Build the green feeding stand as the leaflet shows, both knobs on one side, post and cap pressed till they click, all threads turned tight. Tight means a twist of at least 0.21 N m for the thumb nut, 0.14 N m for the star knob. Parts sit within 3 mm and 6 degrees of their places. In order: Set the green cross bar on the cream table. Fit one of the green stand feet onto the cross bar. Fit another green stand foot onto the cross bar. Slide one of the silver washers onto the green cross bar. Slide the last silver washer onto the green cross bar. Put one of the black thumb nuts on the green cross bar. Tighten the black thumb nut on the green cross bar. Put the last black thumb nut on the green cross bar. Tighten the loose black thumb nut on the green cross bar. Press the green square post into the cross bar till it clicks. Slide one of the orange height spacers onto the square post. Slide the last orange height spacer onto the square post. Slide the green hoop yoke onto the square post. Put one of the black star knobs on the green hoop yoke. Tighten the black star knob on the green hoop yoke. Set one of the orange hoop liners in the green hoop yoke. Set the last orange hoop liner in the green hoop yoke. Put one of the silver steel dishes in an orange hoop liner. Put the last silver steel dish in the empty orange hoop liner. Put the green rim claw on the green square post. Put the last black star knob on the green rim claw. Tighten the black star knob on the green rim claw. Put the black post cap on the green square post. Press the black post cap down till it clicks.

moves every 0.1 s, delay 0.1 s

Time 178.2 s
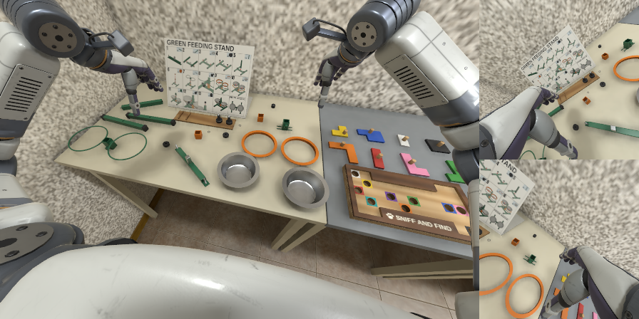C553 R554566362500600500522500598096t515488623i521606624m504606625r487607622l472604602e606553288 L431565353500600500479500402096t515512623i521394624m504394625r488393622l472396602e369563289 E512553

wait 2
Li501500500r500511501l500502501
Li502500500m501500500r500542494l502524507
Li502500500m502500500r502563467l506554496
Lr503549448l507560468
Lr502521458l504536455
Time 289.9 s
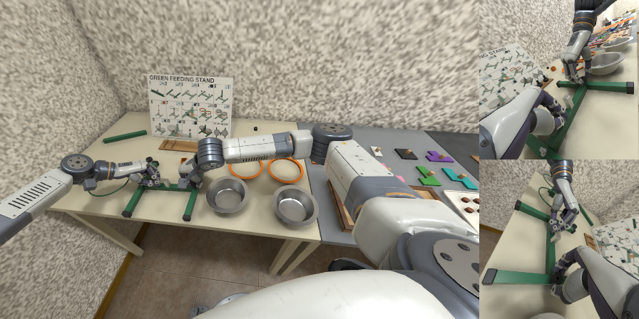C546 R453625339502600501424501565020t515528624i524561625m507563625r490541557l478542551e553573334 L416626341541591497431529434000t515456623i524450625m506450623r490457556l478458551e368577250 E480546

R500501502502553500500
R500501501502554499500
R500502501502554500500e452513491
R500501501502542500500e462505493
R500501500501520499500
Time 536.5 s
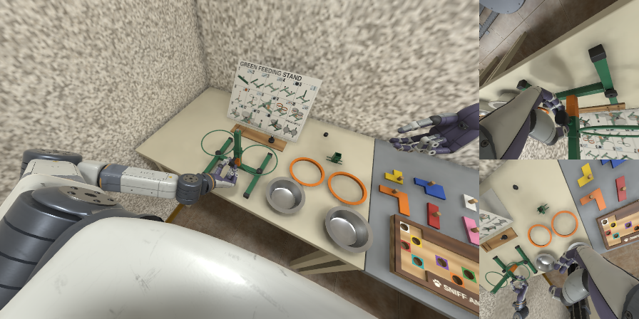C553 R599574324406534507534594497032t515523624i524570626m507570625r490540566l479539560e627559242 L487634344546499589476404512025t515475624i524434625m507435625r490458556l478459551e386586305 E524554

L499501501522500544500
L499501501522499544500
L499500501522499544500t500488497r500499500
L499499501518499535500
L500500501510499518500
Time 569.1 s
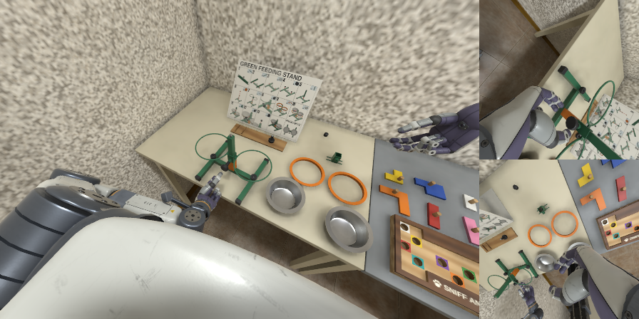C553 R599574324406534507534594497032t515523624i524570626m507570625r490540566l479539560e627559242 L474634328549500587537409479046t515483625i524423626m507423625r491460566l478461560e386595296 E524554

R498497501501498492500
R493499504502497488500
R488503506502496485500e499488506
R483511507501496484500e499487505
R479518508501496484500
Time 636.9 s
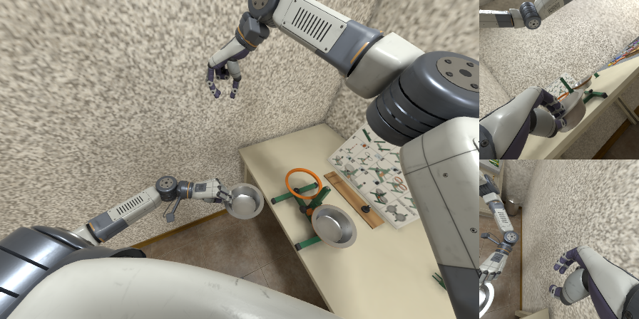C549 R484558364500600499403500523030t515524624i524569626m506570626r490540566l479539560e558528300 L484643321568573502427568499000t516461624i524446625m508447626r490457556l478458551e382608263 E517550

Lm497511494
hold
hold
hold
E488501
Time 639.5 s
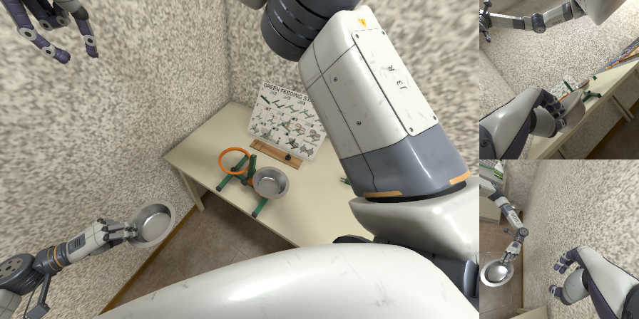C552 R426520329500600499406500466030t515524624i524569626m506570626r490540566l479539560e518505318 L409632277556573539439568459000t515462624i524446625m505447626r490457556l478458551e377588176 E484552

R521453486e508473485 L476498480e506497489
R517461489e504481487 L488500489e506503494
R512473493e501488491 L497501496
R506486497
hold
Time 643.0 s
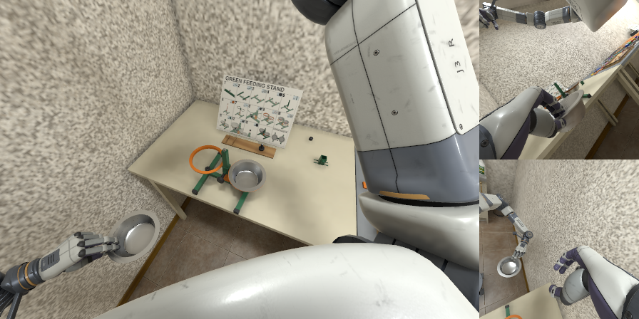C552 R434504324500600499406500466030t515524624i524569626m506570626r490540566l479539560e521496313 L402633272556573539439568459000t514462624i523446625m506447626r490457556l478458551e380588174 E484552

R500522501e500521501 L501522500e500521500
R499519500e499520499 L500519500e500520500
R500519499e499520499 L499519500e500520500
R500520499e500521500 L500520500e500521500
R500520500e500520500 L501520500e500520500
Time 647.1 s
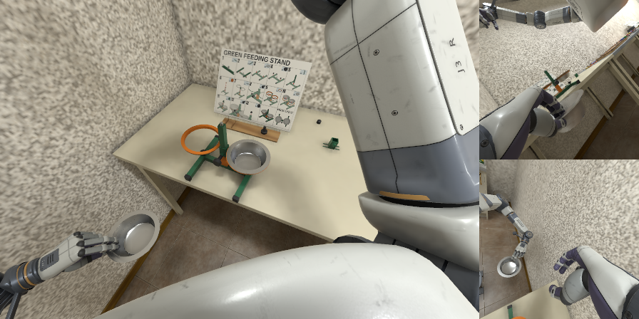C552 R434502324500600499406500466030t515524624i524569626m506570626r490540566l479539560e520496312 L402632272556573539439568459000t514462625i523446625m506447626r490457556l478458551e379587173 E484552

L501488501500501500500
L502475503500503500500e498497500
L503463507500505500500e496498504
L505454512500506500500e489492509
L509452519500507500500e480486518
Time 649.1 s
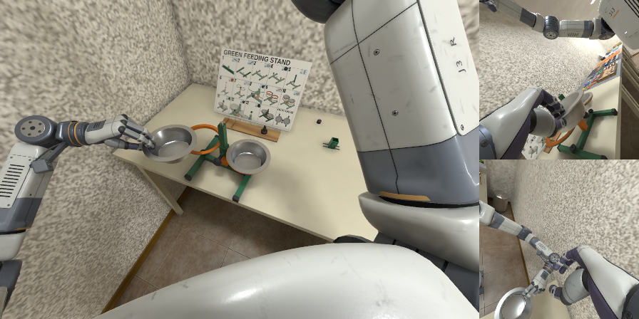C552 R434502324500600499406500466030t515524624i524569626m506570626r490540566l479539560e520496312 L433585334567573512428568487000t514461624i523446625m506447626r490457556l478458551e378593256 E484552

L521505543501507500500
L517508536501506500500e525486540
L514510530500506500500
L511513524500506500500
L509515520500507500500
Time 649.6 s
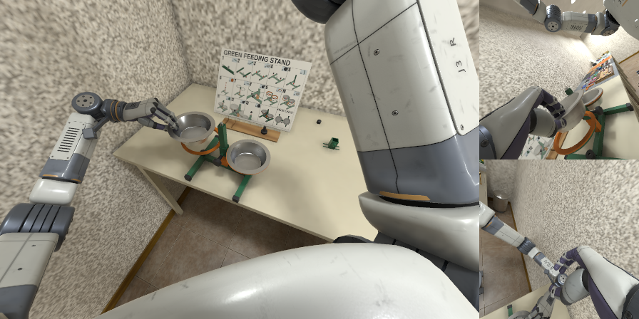C552 R434502324500600499406500466030t515524624i524569626m506570626r490540566l479539560e520496312 L443589354568573503427568497000t514461624i523446625m506447626r490457556l478458551e393587279 E484552

L505514513501506500500e515486519
L503512507501504500500
L500507502500502500500
hold
hold
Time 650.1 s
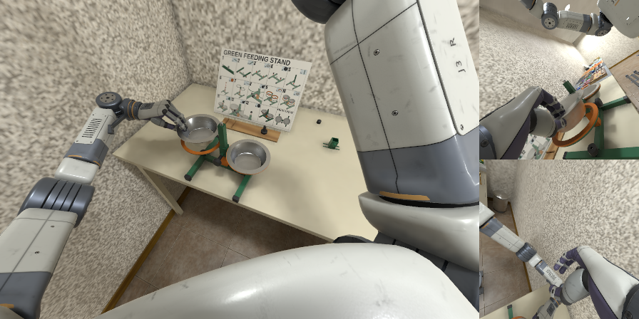C552 R434502324500600499406500466030t515524624i524569626m506570626r490540566l479539560e520496312 L445595359569573497427569504000t514461624i523446625m506447626r490457556l478458551e399582285 E484552

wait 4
L500500500
hold
L500503500500500504500
L501506500500500508500
L501509500500500509500
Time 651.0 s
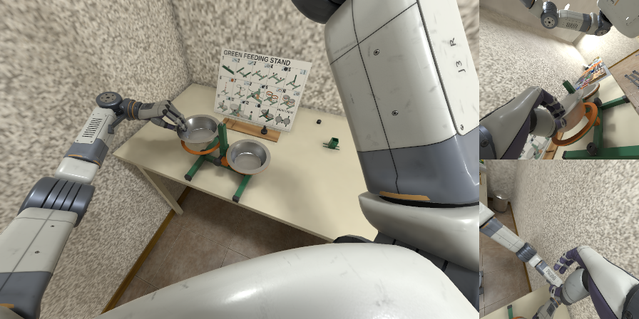C552 R434502324500600499406500466030t515524624i524569626m506570626r490540566l479539560e520496312 L445596359565576498424565504000t514461624i523446625m506447626r490457556l478458551e398582285 E484552

L501511500500500509500t502487496i499506498m499509495
L501511500500500508500t501495498i500502499m500504498
L501509500501499506500t500501500i500499500m500499500
L502504500500499507500t500503500i500497500m500497500
L503499499500499510500t500504500i500495500m500495500
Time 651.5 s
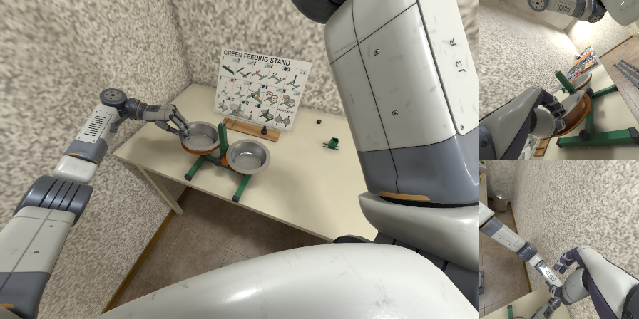C552 R434502324500600499406500466030t515524624i524569626m506570626r490540566l479539560e520496312 L445602359553585498415553503003t515463625i524444625m507446627r490457556l478458551e397581285 E484552

L503498500500499513500t500508500i500492500m500489499r500501502l500501501
L502500500500499515500t500508499i500495500m500492499r500502506l501502505
L502501500501500515500t501506499m500496499r500501504l501501504
L501502500501500515500r500503504l500500504
L500501500500500515500m500501500r500502504l501501504
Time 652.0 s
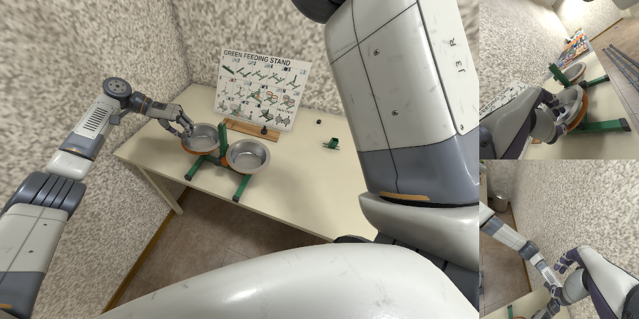C552 R434502324500600499406500466030t515524624i524569626m506570626r490540566l479539560e520496312 L446602359530595499405530503021t515473624i523437625m507436625r490459560l478460555e395576286 E484552

L500502500500500514500t500498500
L499503500500500513500t500497501l501501503
L498503500500500511500t500497501r500500502
L498503500501500509500r500499501
L498504500501500506500r500499501
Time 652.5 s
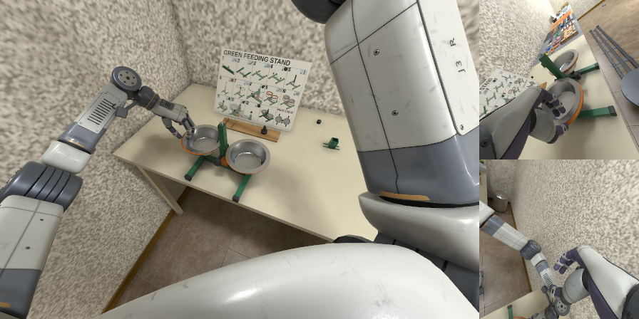C552 R434502324500600499406500466030t515524624i524569626m506570626r490540566l479539560e520496312 L444603359506600500400506502018t515470625i523437625m507437625r490461565l479461559e395572288 E484552

L498504500500500504500e498494501
L498504500500500503500e498495501
L499503500500500502500e500499500
L500503500
hold
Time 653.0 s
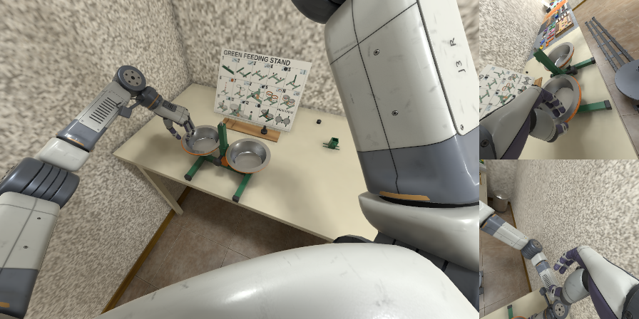C552 R434502324500600499406500466030t515524624i524569626m506570626r490540566l479539560e521496312 L443605359500600500400500503018t515470625i524437625m507437625r490460566l479461560e395571288 E484552

Lt500504500i500495500m500495500
L500498500t500506500i500493500m500493500
L500494500
L500488500
L500483500
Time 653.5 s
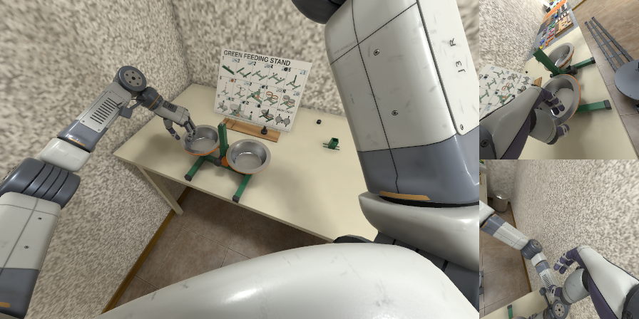C552 R434502324500600499406500466030t515524624i524569626m506570626r490540566l479539560e521496312 L443604359500600500400500502030t515475625i524431625m507431625r490460566l479461560e395570288 E484552

L500479500
L500477500
L500484500
hold
hold
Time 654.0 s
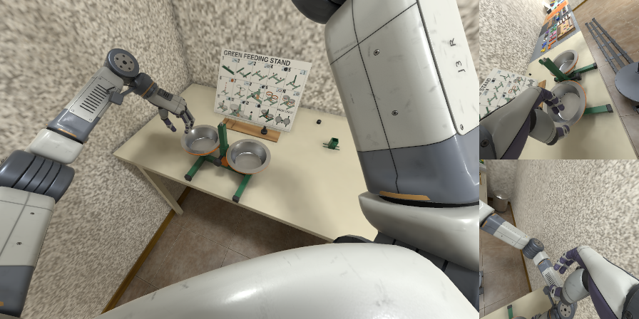C552 R434502324500600499406500466030t515524624i524569626m506570626r490540566l479539560e521496312 L443595359499600500400499503030t515476625i524430625m507430625r490460566l479461560e395566289 E484552

L500500500
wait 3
R508501503499503500500t500492500i500508500m500507500
R517503506498507500500
R531510511497508500500
R543518515497507500500
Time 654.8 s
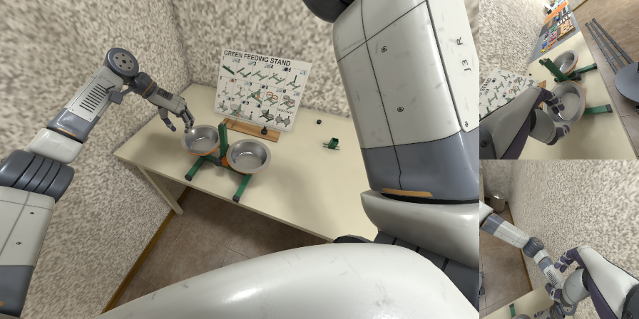C552 R439503326500600497404500473043t515518624i524576626m506576626r490540566l479539560e531497317 L443595359500600500400500503030t515476625i524430625m507430625r490460566l479461560e395566289 E484552

R547523517497506500500e556514517
R546525516497505500500e554514512
R545526514498505500500
R543526514498504500500
R544527515498504500500
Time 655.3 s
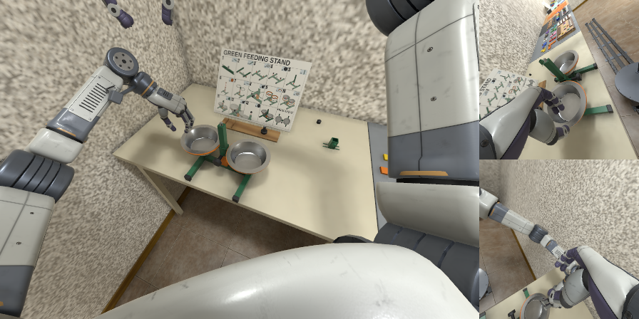C552 R464516334499600493401498483045t515517624i524577626m506577626r490540566l479539560e560506324 L443595359500600500400500503030t515476625i524430625m507430625r490460566l479461560e395566289 E484552

R545527515498504499500e544519500
R544527515499504499500e542518496
R543527514499503500500e540520495
R543528514499503500500e538522493
R543528515499503499500e536521491
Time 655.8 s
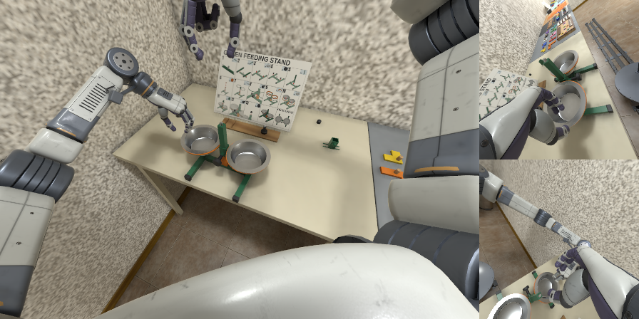C552 R488532342498600490401497490045t515517624i524577626m506577626r490540566l479539560e583518322 L443595359500600500400500502030t515476625i524430625m507430625r490460566l479461560e395566289 E484552

R544528515498503499500e534521489
R543527514498503500500
R543529514499503500500 L500500500
R543528514499503500500
R543529515499503499500
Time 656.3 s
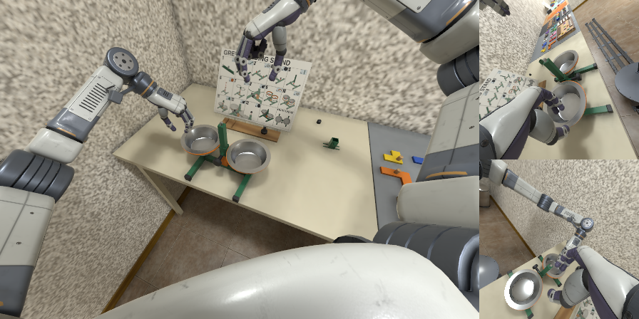C552 R512547350498599488400497497045t515517624i524577626m506577626r490540566l479539560e600530315 L443594359500600500400500502030t515476625i524430625m507430625r490460566l479461560e395566289 E484552

R543529515499503499500e523514483
R542529514499504500500
R542528514499504500500
R543530514499503499500
R543530514499503499500
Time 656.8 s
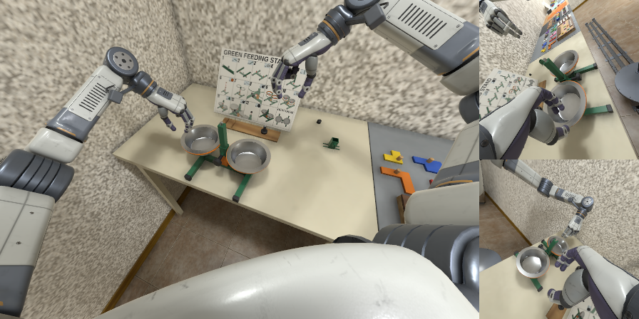C552 R535563358497599486400498503045t515517624i524577626m506577626r490540566l479539560e612538306 L443594359500600500400500502030t515476625i524430625m507430625r490460566l479461560e395566289 E484552

R542530514498503500500
R543530514498503500500
R542530514499503500500e508506490
R542531514499504499500
R542531514499504499500
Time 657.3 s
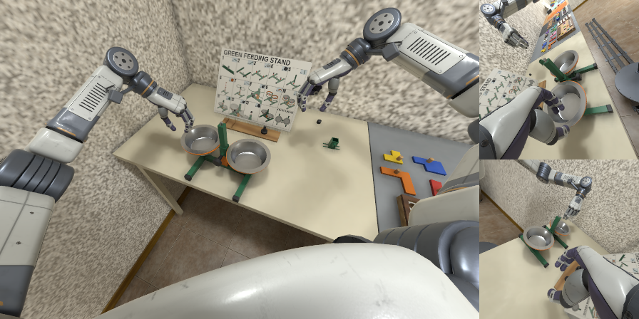C552 R559580365496598483400498509045t515517624i524577626m506577626r490540566l479539560e617544300 L443595359500600500400500503030t515476625i524430625m507430625r490460566l479461560e395566289 E484552

R541532513499504500500
R541532513499504500500
R541532513499504499500
R540533513498504499500
R539534513498505499500
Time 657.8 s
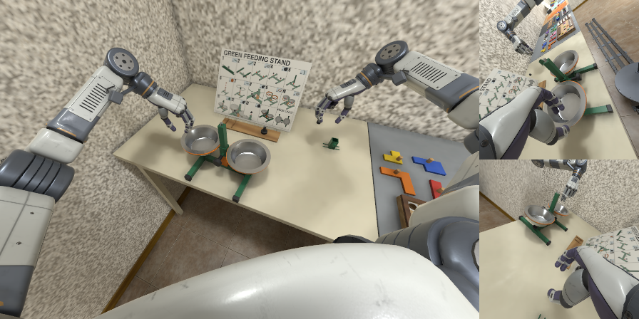C552 R582598372495598481402498517045t515517624i524577626m506577626r490540566l479539560e616549302 L443595359500600500400500503030t515476625i524430625m507430625r490460566l479461560e395566289 E484552

R538535513498506500500e489508514
R536535511498506500500e486510515
R526530507498506499500e488511513
R516524504498506499500
R507512502499504499500
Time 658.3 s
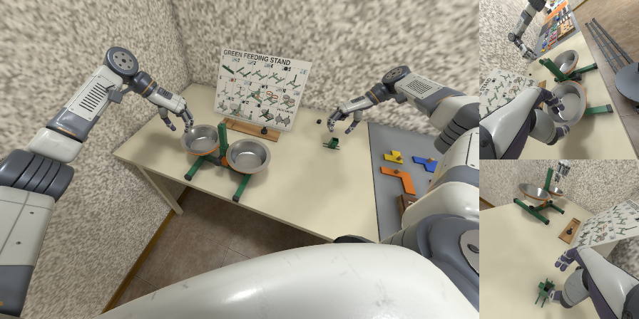C552 R599615377493597477404499528045t515517624i524577626m506577626r490540566l479539560e610554308 L443594359499600500400499503030t515476625i524430625m507430625r490460566l479461560e395566289 E484552

R502504500
hold
hold
hold
hold
hold
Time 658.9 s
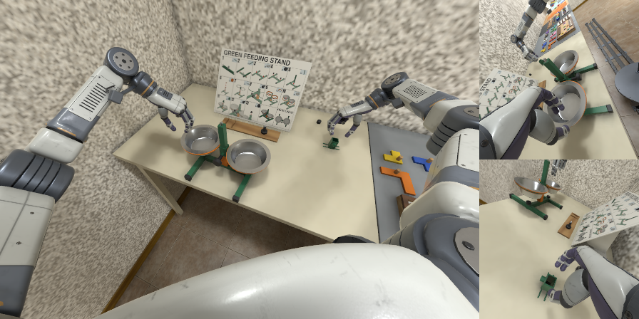C552 R600618378493597476405500530045t515517624i524577626m506577626r490540566l479539560e610555309 L443594359500600500400500503030t515476625i524430625m507430625r490460566l479461560e395566289 E484552

R499508500
R499517500
R499518499
R499515499500500501500
R499513499
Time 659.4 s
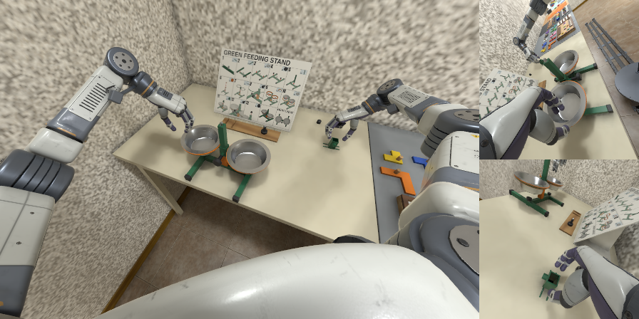C552 R600625377492597476405500530045t515517624i524577626m506577626r490540566l479539560e608558310 L443594359500600500400500503030t515476625i524430625m507430625r490460566l479461560e395566289 E484552

R499511499
R499507499
hold
hold
Rt500506500i500495500m500494500
hold
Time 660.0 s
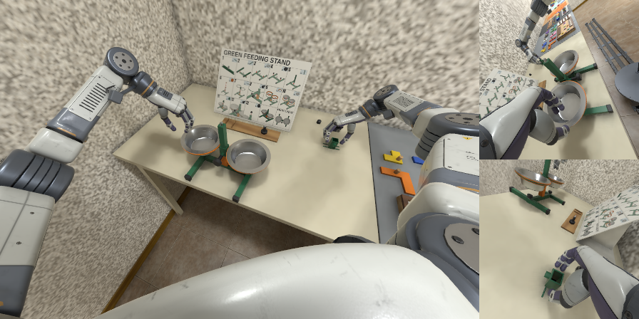C552 R599628377492597476405500530045t515517624i524577626m506576626r490540566l479539560e608559310 L443594359500600500400500503030t515476625i524430625m507430625r490460566l479461560e395566289 E484552

Ri500494500m500494500
Rt500504500i500494500m500494500
Rt500504500i500494500m500494500
Rt500504500i500494500m500494500
Rt500504500i500494500m500494500
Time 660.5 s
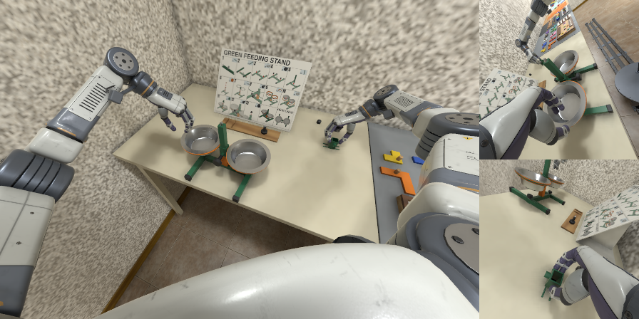C552 R599628377492597476405500530027t515525624i524567626m506566626r490540566l479539560e608559310 L443594359500600500400500503030t515476625i524430625m507430625r490460566l479461560e395566289 E484552

Rt500499500i500494500m500499499
Rt501504499i500498499m500497498
Rt501512497i499497498m500495497r500501498l500500498
Rt502519495i499494497m500493497r500500497
Rt502519495i499492498m500492497r500500497l501500497
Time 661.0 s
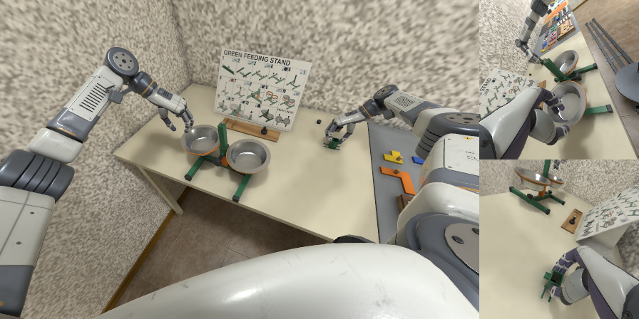C552 R599628377492597476405500530023t515526624i524564625m506563625r490540565l478539559e608559310 L443594359500600500400500503030t515476625i524430625m507430625r490460566l479461560e395566289 E484552

Rt501517495r500500497
R500499500r500500497l501501498
R500497500r500500497l500500498
R500489500r500500497l500500498
R500481500
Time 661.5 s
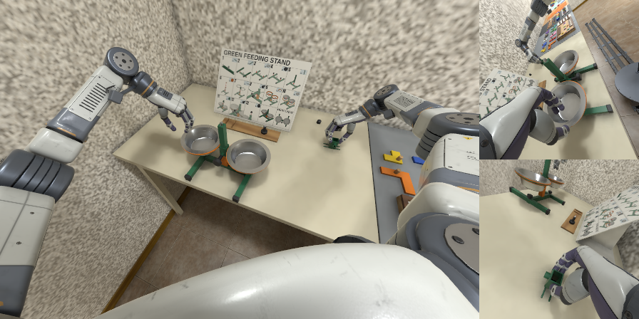C552 R599627377492597476405500530022t515527624i524564626m507564625r490540560l479540555e608558309 L443594359500600500400500503030t515476625i524430625m507430625r490460566l479461560e395566289 E484552

R500478500r500501497l500501498
R500479500
R500487500
Rr499501499l500501498
hold
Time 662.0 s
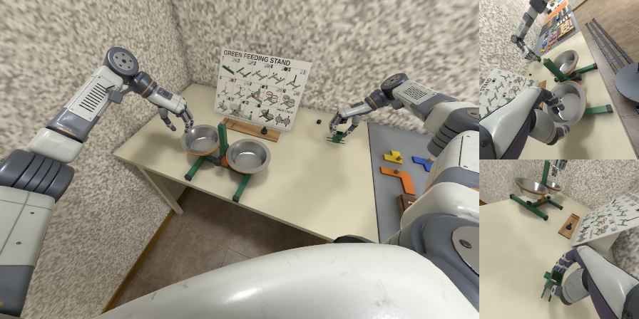C552 R600618377492597477405500530022t515527624i524564626m507564625r490541557l478541553e611555308 L443594359500600500400500503030t515476625i524430625m507430625r490460566l479461560e395566289 E484552

hold
Rr500502499
hold
R500500499
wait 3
R499488500
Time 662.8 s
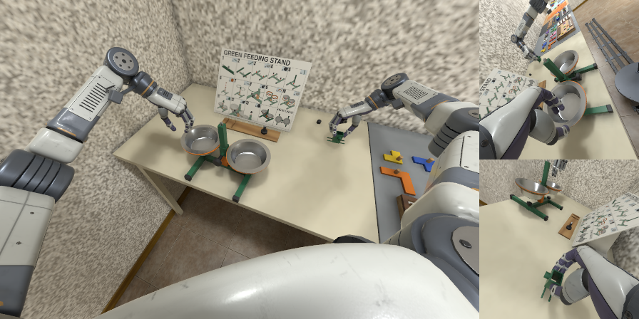C552 R599618377492597476405500530022t515527624i524564626m507564625r490543556l478542551e611555308 L443594359500600500400500503030t515476625i524430625m507430625r490460566l479461560e395566289 E484552

R498475500e505487494
R496460499e508481491
R492450498500501500500
R488447497
R484449496500501500500
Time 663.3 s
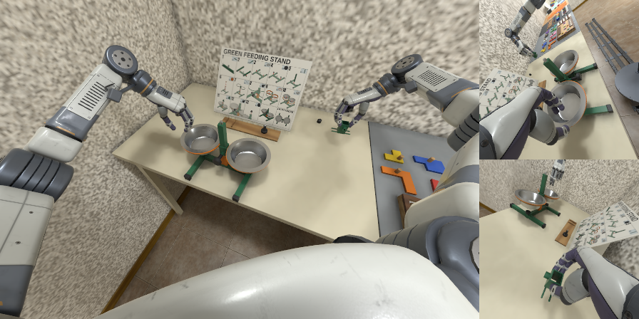C552 R597598376492597477405500531022t515527624i524564626m507564625r490543556l478542551e615546303 L443593359500600500400500503030t515476625i524430625m507430625r490460566l479461560e395565289 E484552

R479451495
R473452494500501500500
R469455492
R466459491500501501500e502488496
R462463491500502501500
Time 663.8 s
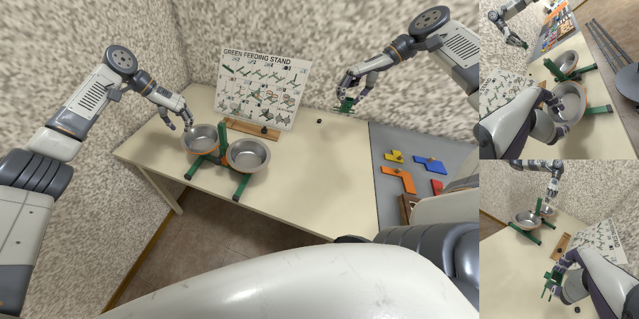C552 R583572373492597477405500533022t515527624i524564626m507564625r490543556l478542551e617540300 L443593359500600500400500503030t515476625i524430625m507430625r490460566l479461560e395565289 E484552

R459466491t502516496i499491497m499492498
R456470490
R453473490500501501500
R452477489
R451480488500501501500e493490507
